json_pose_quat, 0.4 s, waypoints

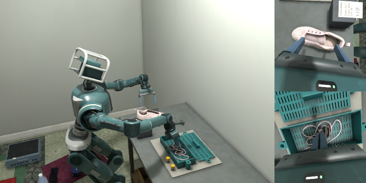R 566 -267 75, 35 -4 -94, 20 -97 11, 4. L 446 161 137, 9 -54 -84, -100 -2 -9, 100. Base. Camera 205 -1525 1133, 8 88 -46, 99 -11 -4
{"right": {"position": [0.566, -0.267, 0.075], "rotation": [0.038, 0.978, 0.108, 0.172], "gripper": 0.004}, "left": {"position": [0.446, 0.161, 0.137], "rotation": [0.166, 0.675, -0.680, 0.234], "gripper": 0.100}, "base": [0.000, 0.000, 0.000]}

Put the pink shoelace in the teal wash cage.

{"right": {"position": [0.567, -0.276, 0.051], "rotation": [0.040, 0.979, 0.107, 0.168], "gripper": 0.000}}
